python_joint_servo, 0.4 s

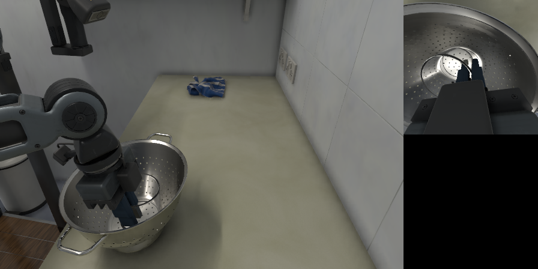R joints 84 81 -94 127 -103 82 -136, 714 -159 74, 17 7 -98, 0 -100 -8, 9. Torso joints 230. Camera 910 -458 448, -18 84 -52, 98 20 -1
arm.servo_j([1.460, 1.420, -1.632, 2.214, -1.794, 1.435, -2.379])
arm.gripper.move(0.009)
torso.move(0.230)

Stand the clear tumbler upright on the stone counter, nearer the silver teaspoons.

arm.servo_j([1.457, 1.467, -1.568, 2.225, -1.721, 1.459, -2.372])
arm.gripper.move(0.000)
